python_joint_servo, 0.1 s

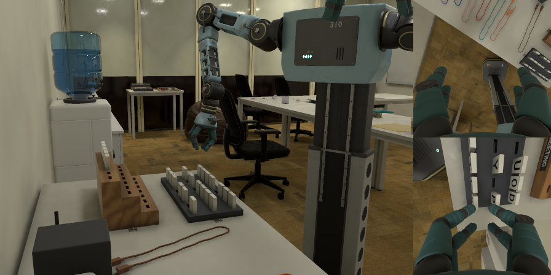R joints 14 113 -86 134 13 -28 110, 181 -445 143, 19 -12 -97, 83 -51 22, 20, tips 19 -18 131, 19 18 131, -19 18 131, -19 -18 131. L joints 138 36 -122 78 -54 98 -57, 503 233 562, 0 0 -100, 0 -100 0, 112, tips 19 66 131, 19 -66 131, -19 -66 131, -19 66 131. Torso joints 822. Base. Camera 1240 457 468, -76 -62 -20, -64 77 1
right.servo_j([0.242, 1.978, -1.506, 2.339, 0.233, -0.490, 1.912])
right.gripper.move(0.020)
right.move_thumb(0.019, -0.018, 0.131)
right.move_index(0.019, 0.018, 0.131)
right.move_middle(-0.019, 0.018, 0.131)
right.move_ring(-0.019, -0.018, 0.131)
left.servo_j([2.405, 0.632, -2.129, 1.360, -0.943, 1.712, -0.987])
left.gripper.move(0.112)
left.move_thumb(0.019, 0.066, 0.131)
left.move_index(0.019, -0.066, 0.131)
left.move_middle(-0.019, -0.066, 0.131)
left.move_ring(-0.019, 0.066, 0.131)
torso.move(0.822)
base.move(0.000, 0.000, 0.000)

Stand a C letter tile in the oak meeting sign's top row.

right.servo_j([0.259, 1.840, -1.552, 2.232, 0.165, -0.516, 1.957])
right.move_middle(-0.019, 0.017, 0.131)
right.move_ring(-0.019, -0.017, 0.131)
left.servo_j([2.404, 0.631, -2.129, 1.359, -0.943, 1.712, -0.987])
